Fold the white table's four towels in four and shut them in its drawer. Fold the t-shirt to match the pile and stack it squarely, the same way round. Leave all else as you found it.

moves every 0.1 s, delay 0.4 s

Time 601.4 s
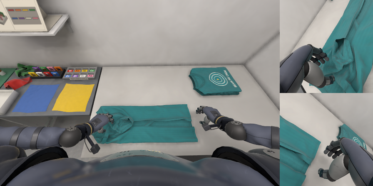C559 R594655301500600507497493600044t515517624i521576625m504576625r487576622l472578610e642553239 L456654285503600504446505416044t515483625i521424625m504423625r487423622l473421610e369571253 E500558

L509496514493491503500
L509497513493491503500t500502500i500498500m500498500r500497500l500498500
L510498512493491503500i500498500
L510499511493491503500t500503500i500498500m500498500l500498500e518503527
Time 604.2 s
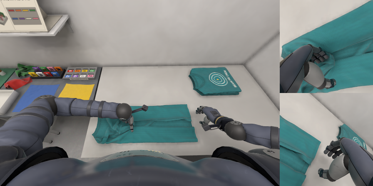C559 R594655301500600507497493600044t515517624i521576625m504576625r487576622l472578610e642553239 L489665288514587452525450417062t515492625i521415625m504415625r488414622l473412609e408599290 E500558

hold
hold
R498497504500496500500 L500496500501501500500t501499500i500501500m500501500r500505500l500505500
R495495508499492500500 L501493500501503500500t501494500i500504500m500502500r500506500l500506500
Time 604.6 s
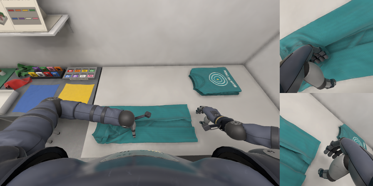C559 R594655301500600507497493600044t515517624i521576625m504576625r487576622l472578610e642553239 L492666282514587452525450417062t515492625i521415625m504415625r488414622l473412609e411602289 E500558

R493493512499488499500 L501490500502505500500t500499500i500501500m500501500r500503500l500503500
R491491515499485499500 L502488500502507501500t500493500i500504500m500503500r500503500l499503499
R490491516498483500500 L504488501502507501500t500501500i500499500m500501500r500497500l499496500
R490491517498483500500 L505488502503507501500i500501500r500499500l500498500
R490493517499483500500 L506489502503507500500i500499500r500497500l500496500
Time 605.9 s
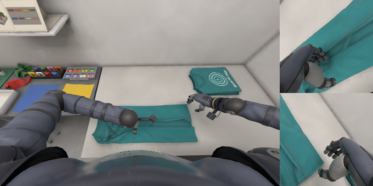C559 R584648317498600503447497585044t515517624i521576625m504576625r487576622l472579610e642558244 L496656284502592460499460408057t515489625i521418625m504417625r488417622l472415609e416597297 E500558

R488497519500487500500t500499500i500501500m500501500l500501500 L517493508506516497500m500501500r500502500l500501500
R487498519500487500500 L518494508506515498500t500501500r500501500e512490510
R487498519500487499500 L519494508505515498500t500500501i500501500r500501500l500501500e513488511
R488498520500487499500 L521495510505516497500m500501500l500501500
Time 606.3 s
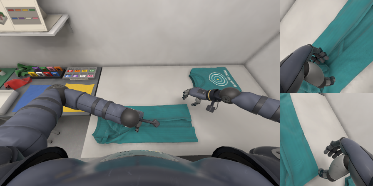C559 R579647325499600501431498572044t515517624i521576625m504576625r487577622l472579610e640565251 L501652287496594467476467409050t515485625i521420626m504419626r488418622l473416609e419593300 E500558

R488498521500487500500r500501500 L522495511505516497500t500499500r500501500l500501500
R487499521500487500500e487511526 L523496511505516497500t500494499i500503499m500502499l500501500
R487499520500487499500 L524496512505515497500t500499500i500501500m500501500r500502500l500501500
R487499521500487499500 L526497512505515497500t500495500i500503500m500502500
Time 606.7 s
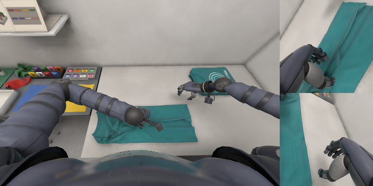C559 R573646334499600501417499556045t515517624i521577625m504577625r487577622l472580610e636572259 L509650291492597477454476415051t515487624i521420626m504420626r488420622l473417609e424589305 E500558

R487499520500487500500 L526498512505515497500t500501500i500499500m500500501l500501500
R490499516500490500500 L520499510504512498500m500501500e513491506
R493499511500493500500 L514499507503508498500i500499500
R496499505 L507499503502504499500
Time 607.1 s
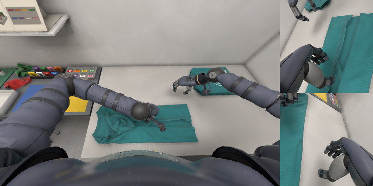C559 R567645343500600500408500539046t515517624i521577625m504577625r487578622l472580610e630577270 L519648296492599486433484427046t515483624i521423625m504421625r488421622l473419609e430585308 E500558

hold
R500500500500500499500
hold
R500500500 L500500500
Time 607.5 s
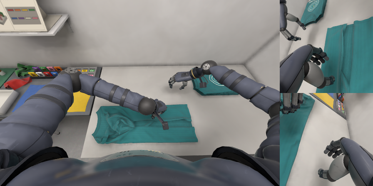C559 R563645349500600500403500524046t515517624i521577625m504577625r487578622l472580610e624581279 L528648301493600494421490440046t515484624i521422625m504422625r488422622l473419609e435582310 E500558

B499500500
B490500500
B475500500
B461500500
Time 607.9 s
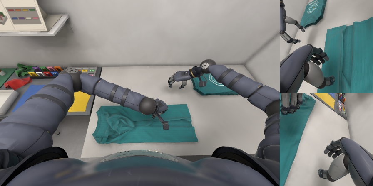C559 R563645350500600500403500523046t515517624i521577625m504577625r487578622l472580610e623581280 L529647302493600495420491441046t515484624i521422625m504422625r488422622l473419609e436582311 E500558

B454500500
B455500499
B464500499
B480500500
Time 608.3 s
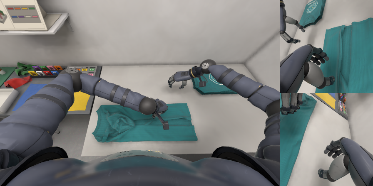C559 R563646349500600499403500523046t515517624i521577625m504577625r487578622l472580610e623581277 L529648300493600494420491440046t515484624i521422625m504422625r488422622l473419609e436581308 E500558

B495500494
B501500479
R501502503 B501500462
L502499497 B500500451
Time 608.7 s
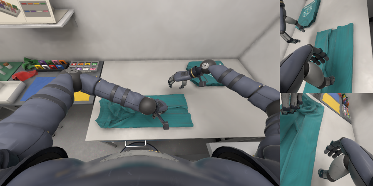C558 R563644351500600501403500523046t515517624i521577625m504577625r487578622l472580610e623581283 L529647303493600496420492440046t515484624i521422625m504422625r488422622l473419609e436582314 E500558

R503497494 B500500450
B500500461
B500500480
R496501503
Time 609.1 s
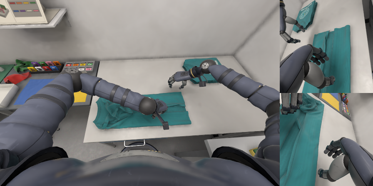C559 R563645349501600499403501523046t515517624i521577625m504577625r487578622l472580610e624581278 L529648301493600494420491440046t515484624i521422625m504422625r488422622l473419609e437581309 E500558

R496500502
hold
hold
R501500499
